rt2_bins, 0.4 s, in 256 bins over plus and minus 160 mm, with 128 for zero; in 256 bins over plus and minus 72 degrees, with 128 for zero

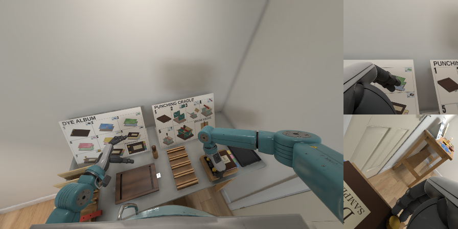R 313 -235 76, 0 -1 -100, -91 -42 1, 27, tips 15 26 124, 24 68 125, 6 68 126. L 360 191 230, 49 -60 -63, -87 -39 -31, 96, tips 15 12 123, 21 -106 124, 4 -106 125. Base. Camera 101 -3 716, 70 -2 -72, -3 -100 0

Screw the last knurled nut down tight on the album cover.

0 129 127 127 129 128 128 214 128 132 128 128 122 128 129 122 129 128 128 128 128 128 128 0 128 128 128 128 128 128 128 128 128 128 128 128
